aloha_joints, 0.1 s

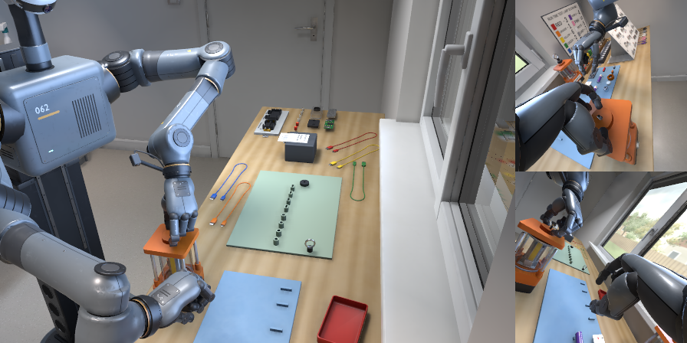R joints 64 35 -28 33 116 -87 -85, 694 -183 177, 4 49 -87, 8 86 50, 18, tips 17 23 123, 26 70 125, 6 44 75, -13 40 67. L joints 87 53 -94 119 55 -43 77, 517 -60 183, -13 -17 -98, -86 51 3, 21, tips 17 -21 108, 26 -72 108, 6 -45 63, -13 -42 57. Torso joints 674. Base. Camera 1133 -595 797, -50 71 -49, 83 56 -3
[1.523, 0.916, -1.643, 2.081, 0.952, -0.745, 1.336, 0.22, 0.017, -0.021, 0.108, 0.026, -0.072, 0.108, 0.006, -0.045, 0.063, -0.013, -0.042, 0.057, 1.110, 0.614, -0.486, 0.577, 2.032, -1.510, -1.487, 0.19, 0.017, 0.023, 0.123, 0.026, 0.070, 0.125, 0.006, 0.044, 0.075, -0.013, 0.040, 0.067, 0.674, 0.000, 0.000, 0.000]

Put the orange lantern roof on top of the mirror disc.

[1.509, 0.909, -1.647, 2.074, 0.933, -0.741, 1.342, 0.06, 0.018, -0.030, 0.105, 0.025, -0.064, 0.105, 0.006, -0.045, 0.063, -0.013, -0.041, 0.057, 1.110, 0.613, -0.486, 0.577, 2.032, -1.510, -1.487, 0.19, 0.017, 0.023, 0.123, 0.026, 0.070, 0.125, 0.006, 0.044, 0.076, -0.013, 0.040, 0.067, 0.674, 0.000, 0.000, 0.000]
